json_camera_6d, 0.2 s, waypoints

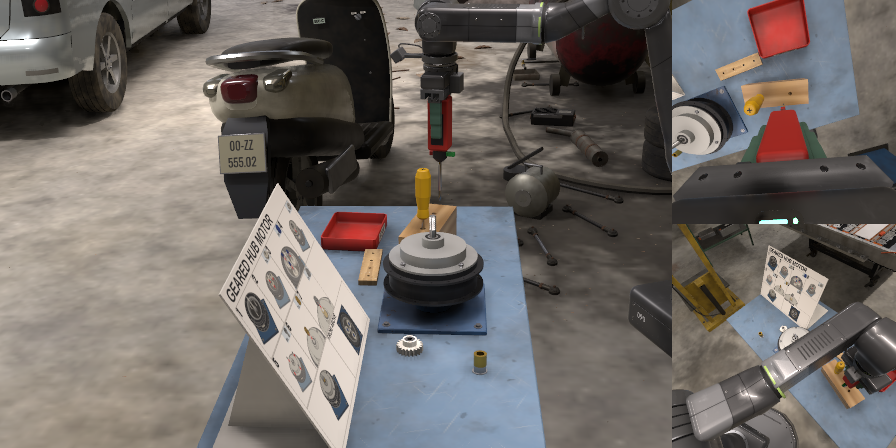R 208 -190 1872, 5 93 38, 37 -37 86, 42. Base. Camera 806, -4 -92 -38
{"arm": {"position": [0.208, -0.190, 1.872], "rotation": [-0.929, -0.097, 0.357, 0.367, -0.365, 0.856], "gripper": 0.042}, "base": [0.000, 0.000, 0.000]}

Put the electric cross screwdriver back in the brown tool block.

{"arm": {"position": [0.199, -0.178, 1.901], "rotation": [-0.929, -0.101, 0.356, 0.367, -0.370, 0.854], "gripper": 0.032}, "base": [0.000, 0.000, 0.000]}
